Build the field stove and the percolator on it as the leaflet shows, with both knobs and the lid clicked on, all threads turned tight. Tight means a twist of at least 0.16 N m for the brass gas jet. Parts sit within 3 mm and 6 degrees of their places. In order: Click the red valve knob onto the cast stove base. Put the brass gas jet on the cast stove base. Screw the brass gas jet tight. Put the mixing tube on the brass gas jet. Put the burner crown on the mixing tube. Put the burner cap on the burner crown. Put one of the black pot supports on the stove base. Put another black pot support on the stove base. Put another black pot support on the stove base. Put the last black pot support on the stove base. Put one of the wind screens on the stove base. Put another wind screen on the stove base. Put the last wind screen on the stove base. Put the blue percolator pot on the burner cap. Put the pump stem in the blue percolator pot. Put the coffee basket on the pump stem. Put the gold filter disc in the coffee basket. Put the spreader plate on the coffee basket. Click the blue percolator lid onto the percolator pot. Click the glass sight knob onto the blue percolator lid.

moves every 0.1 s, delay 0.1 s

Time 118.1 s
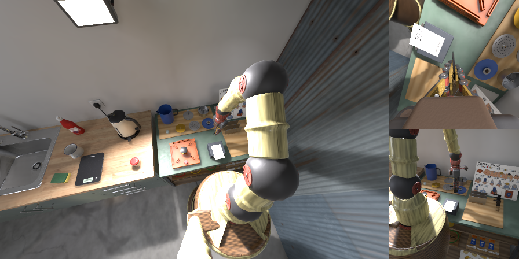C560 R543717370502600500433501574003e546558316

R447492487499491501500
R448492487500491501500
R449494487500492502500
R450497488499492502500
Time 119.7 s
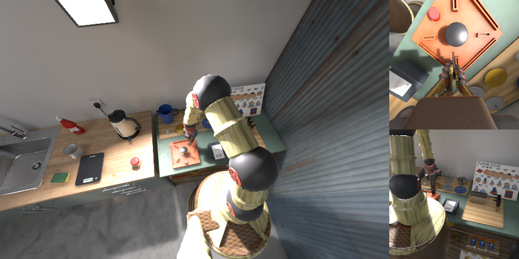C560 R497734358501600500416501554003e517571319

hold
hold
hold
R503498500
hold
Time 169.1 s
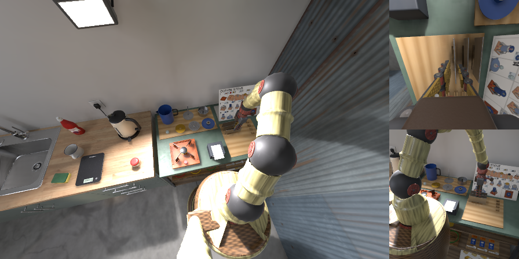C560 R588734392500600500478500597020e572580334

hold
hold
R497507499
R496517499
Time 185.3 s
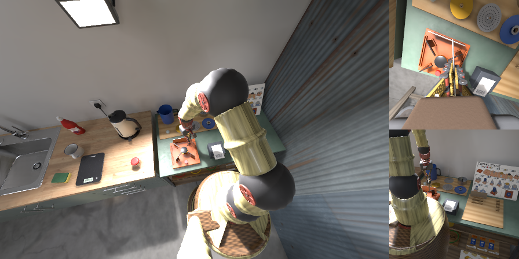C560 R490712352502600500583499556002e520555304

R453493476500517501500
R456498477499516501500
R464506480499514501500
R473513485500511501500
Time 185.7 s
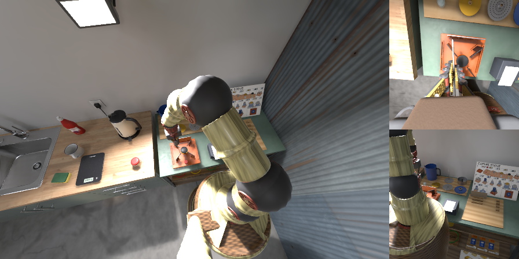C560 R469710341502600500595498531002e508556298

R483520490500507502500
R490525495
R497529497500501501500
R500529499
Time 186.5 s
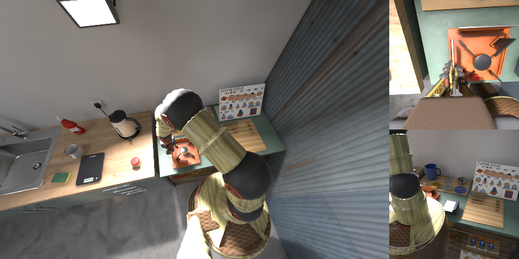C560 R462732337501600499598499522002e497570304

R502509499
hold
hold
hold
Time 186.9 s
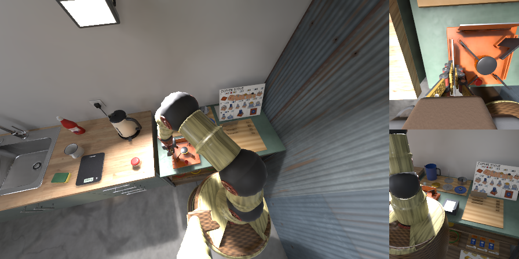C560 R462737337501600500598499522002e495574306

hold
hold
R502498499
R502498499
hold
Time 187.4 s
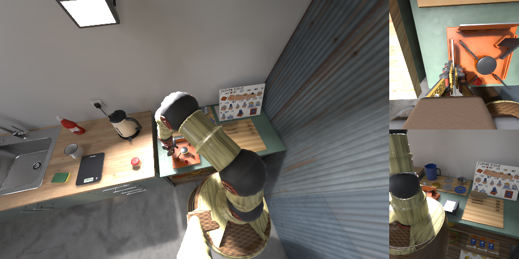C560 R462737337501600500598499522002e495574306

hold
R496501499
R491504498
R493505498
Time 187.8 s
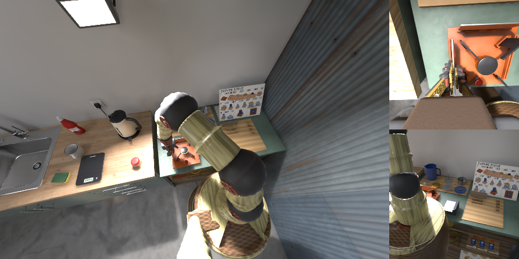C560 R461738337501600500598499522002e494575306

R498504499500500501500
R501504499
R502503499
hold
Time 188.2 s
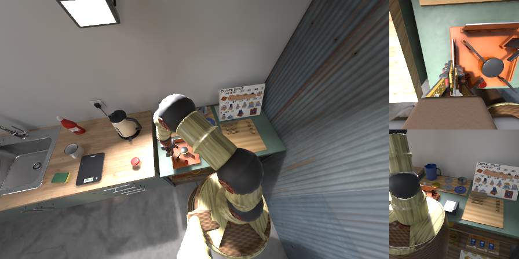C560 R459740337500600500598500522002e493577307

R502501498
hold
hold
R501501498
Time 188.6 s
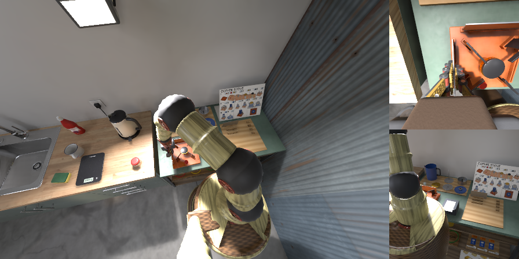C560 R459741337500600500597500522002e493578307

R501503499
R501504499
R501503499499500500510
R501501498500500500507
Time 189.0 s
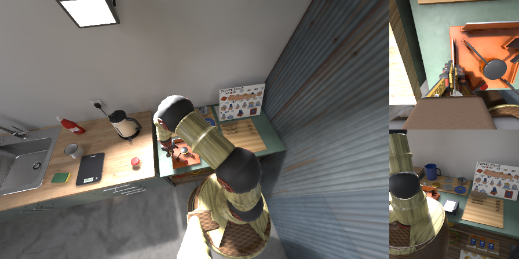C560 R459743337500600499598500522002e492579308

hold
hold
hold
R501499500
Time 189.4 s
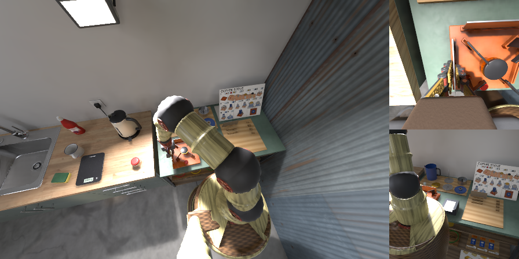C560 R459744337501600500598499522012e491579308

R501497500
R501488500
R502478500
R504470500500501500500
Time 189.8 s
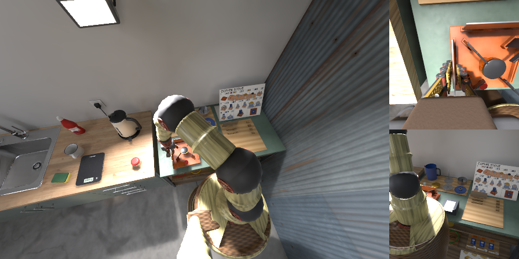C560 R459741337500600500598500522013e492578307

R508467503500503500507
R518472510500506500500
R530480516499510500500
R541490522499514500500
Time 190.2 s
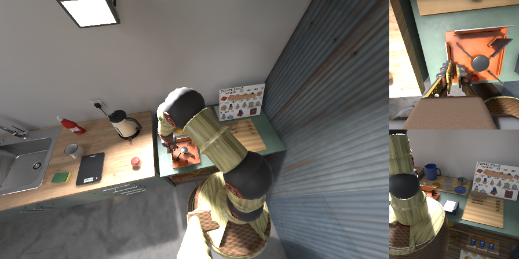C560 R465729341500600500599500516013e499569305

R547496527500516499500
R550500527500517499500
R550501527501517499500
R550501527501518499500
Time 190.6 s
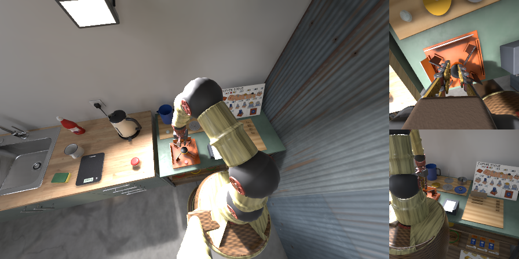C560 R484728352500600499600500492020e510567311

R550501527501518499500
R550501528501517499500
R551502528501517499500
R551502528500517499500
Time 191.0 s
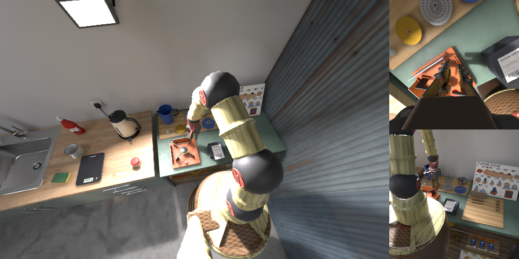C560 R504729364500600499594500466020e522567319

R551502527500517499500
R550502527501517499500
R550501527501518499500
R550501527501518499500
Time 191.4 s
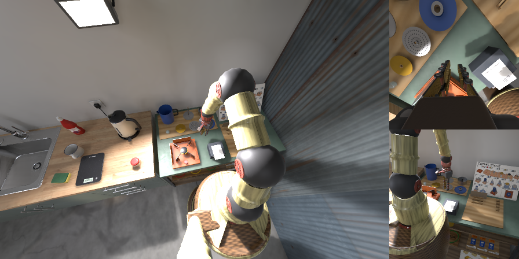C560 R525731376499600499582500443020e534570326

R550501528501517499500
R550502528501517499500
R550502528501517499500
R550502527500517499500
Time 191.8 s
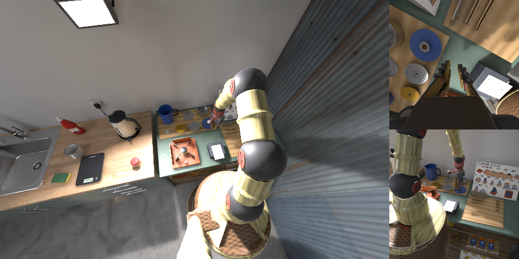C560 R546732388499600499565500424020e547574332

R550502527500517499500
R550502527501518499500
R549501527501517499500
R546501525501516499500
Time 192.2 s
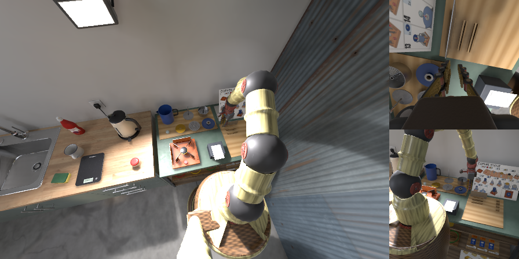C560 R567733400499600499543500410020e559580337

R541501523501515499500
R531500517500511499500
R521499511500507499500
R509499505501504499500
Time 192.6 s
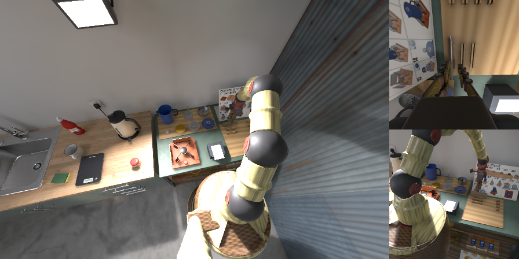C560 R582734410499600499525499403020e568587341

R502498501
hold
hold
hold
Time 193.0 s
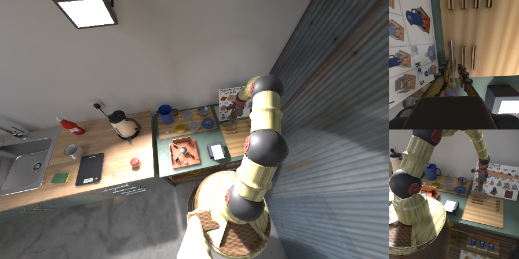C560 R584734411500600500522500403020e569587342

hold
R498499499
hold
hold
hold
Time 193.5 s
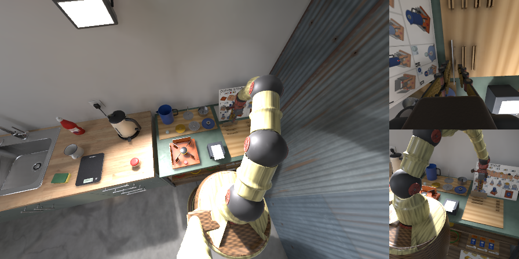C560 R583734411500600500523500403020e569588342

R499507500
R499518501
R499526500
R499526500
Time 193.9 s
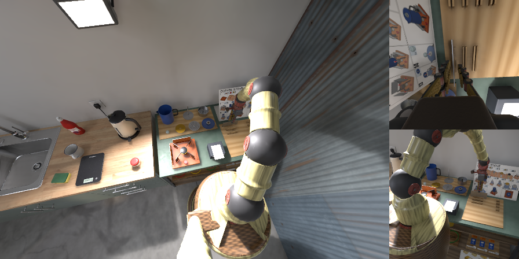C560 R583738412500600500522500403020e569591344

R499521498
R499513498
R499505498
hold
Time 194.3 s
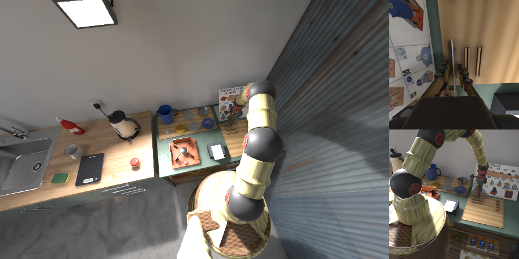C560 R583748411500600499523499403020e570598346

hold
R500498499500500499480
hold
hold
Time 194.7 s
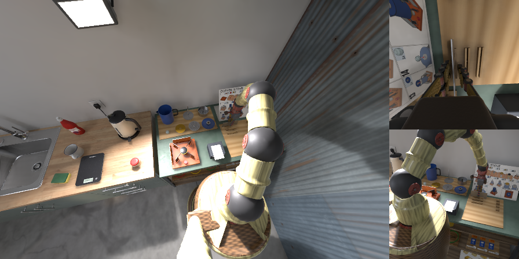C560 R583749411500600500522500403020e570598347

R499498499
hold
hold
hold
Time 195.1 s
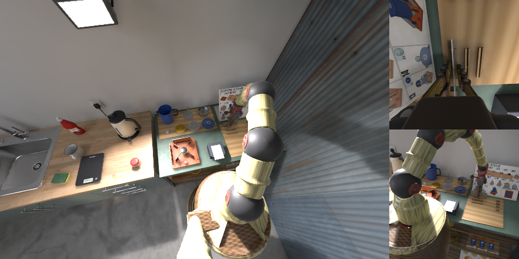C560 R583749411500600500522499403010e570598346

hold
hold
hold
R499497499
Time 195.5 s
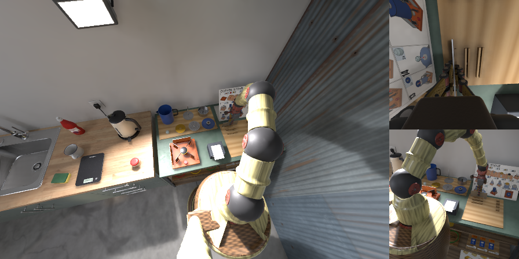C560 R583749411500600500522499403002e570598347

R499489499
R499478499
R499465499
R498457499
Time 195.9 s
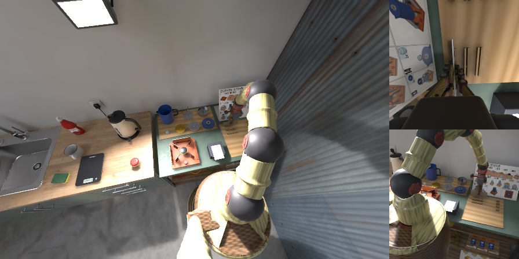C560 R583745411501600500523500403002e569595345

R496455496500498500500
R491459492499495500500
R482468485499490500500
R474476479499485500500
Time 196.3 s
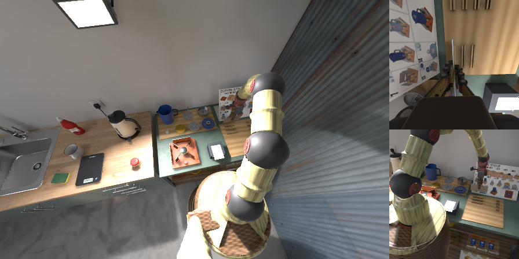C560 R582728410501600500526500403002e567582339

R470486475499483500500
R469492474500482500500
R468497472499481501500
R468497473499481501500
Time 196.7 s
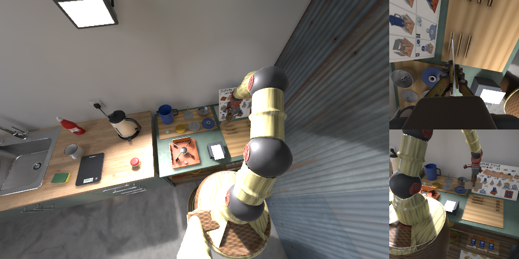C560 R570721400501600500548500412002e561573332

R469499473499481500500
R469499473500481500500
R468499472500482501500
R468498472500482501500
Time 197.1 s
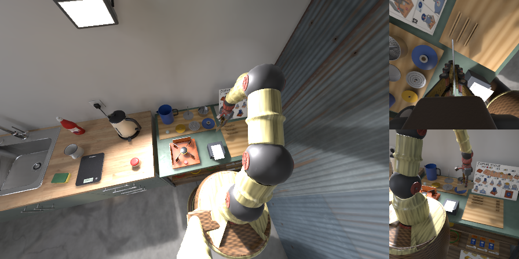C560 R557721389501600500571499430002e553568327

R469498472499482500500
R470499473499481500500
R469499474499481501500
R469499473499482501500
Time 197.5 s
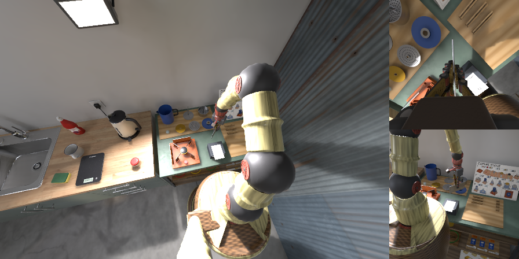C560 R544721377502600500588499452002e546563322

R470499473500482501500
R470499473500481501500
R470498472499481501500
R469499473499482500500
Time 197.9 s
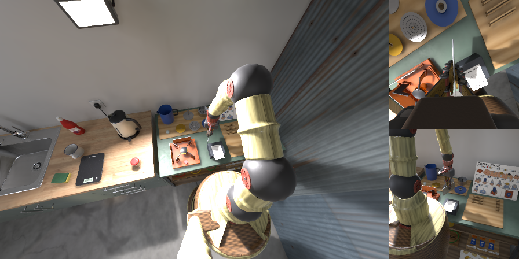C560 R530721366501600500598499479002e539561316

R470501473499482500500
R471504474500482501500
R474509476500484501500
R479515480499487501500
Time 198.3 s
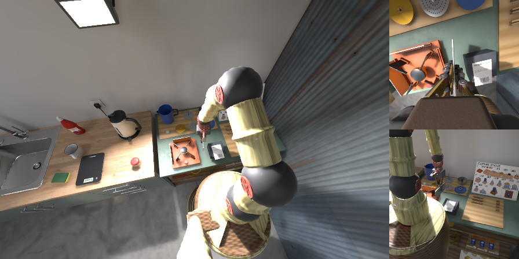C560 R517723355502600500600498506002e531559312

R486521486499491501500
R492525492500494501500
R498524495
R500518498
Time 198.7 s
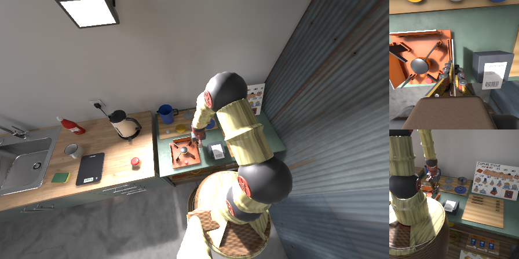C560 R510732349502600500598499521002e524565315

R501509499
hold
hold
hold
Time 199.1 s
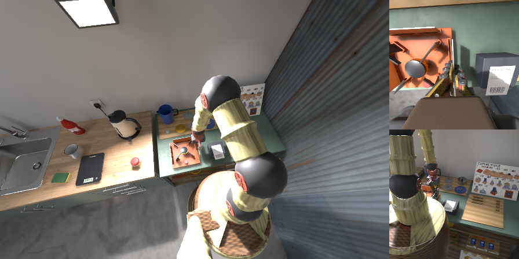C560 R510737348501600500598499521002e523569317

hold
hold
R502498499
R503498499
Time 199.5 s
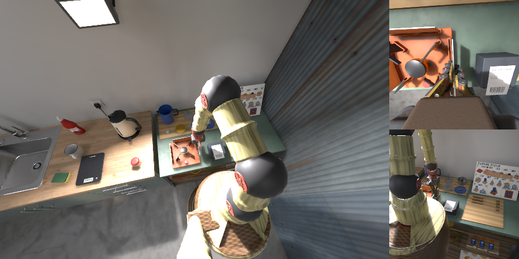C560 R510737348501600500598499521002e523569317

hold
hold
hold
R498500498
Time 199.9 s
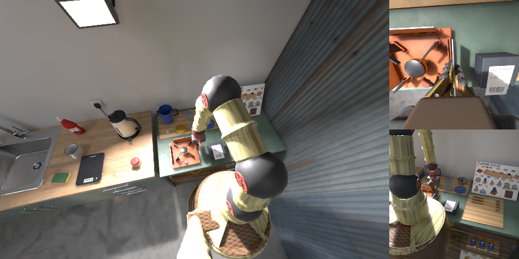C560 R510737348501600500598499521002e523569317

R495501498
R493501497
R494501498
R497502498
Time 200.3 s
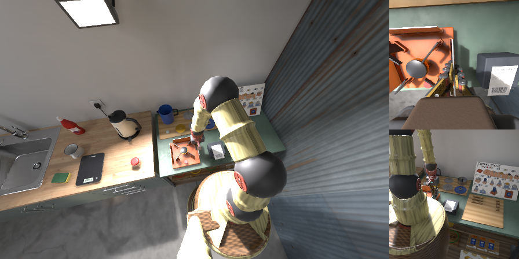C560 R508738348501600500598499521002e521570317

R500504499
R502504499
R502504499
hold
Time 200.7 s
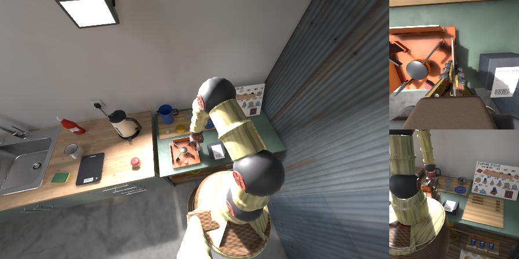C560 R507740348501600500598499522002e521572319

hold
hold
R501501498
R501504498
